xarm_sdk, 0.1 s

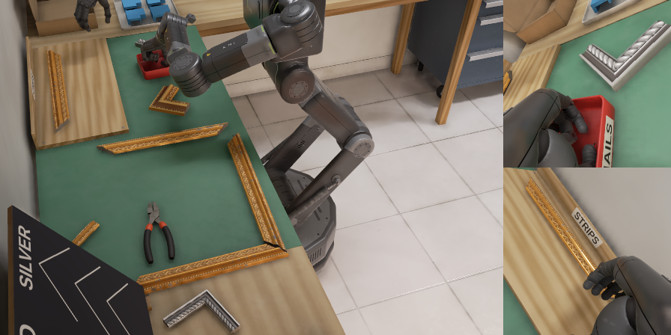R 527 -330 142, 0 0 -100, 91 42 0, 61, tips 15 9 124, 21 85 125, 4 84 125, -13 85 122, -28 87 109. L 350 -228 8, 0 0 -100, -58 82 0, 6, tips 17 -32 106, 18 -63 108, 6 -44 74, -10 -40 66, -22 -40 58. Base. Camera 551 1482 1109, -22 -70 -69, -95 30 0
right.set_servo_cartesian([526.6, -329.7, 142.5, 179.9, -0.1, 115.0])
right.set_gripper_position(536)
right.move_thumb(14.6, 8.9, 124.2)
right.move_index(20.7, 84.6, 125.2)
right.move_middle(4.4, 84.3, 125.0)
right.move_ring(-12.8, 85.2, 121.9)
right.move_little(-27.9, 87.1, 108.9)
left.set_servo_cartesian([350.1, -228.3, 8.3, -179.9, 0.1, -144.8])
left.set_gripper_position(57)
left.move_thumb(17.2, -31.7, 106.5)
left.move_index(18.1, -62.7, 107.6)
left.move_middle(6.2, -43.8, 74.2)
left.move_ring(-9.8, -39.9, 65.8)
left.move_little(-21.5, -40.1, 58.4)
base.move(0.0, 0.0, 0.0)

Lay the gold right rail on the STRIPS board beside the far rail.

right.set_servo_cartesian([526.6, -329.7, 142.4, 179.9, 0.0, 115.0])
right.move_thumb(14.6, 9.0, 124.2)
right.move_index(20.6, 84.7, 125.1)
right.move_ring(-12.8, 85.4, 121.9)
right.move_little(-27.9, 88.0, 109.6)
left.set_servo_cartesian([349.6, -228.8, 17.1, -179.9, 0.1, -144.8])
left.set_gripper_position(60)
left.move_index(18.0, -62.6, 107.5)
left.move_middle(6.1, -44.0, 74.6)
left.move_ring(-9.9, -40.1, 65.2)
left.move_little(-21.6, -39.1, 59.4)
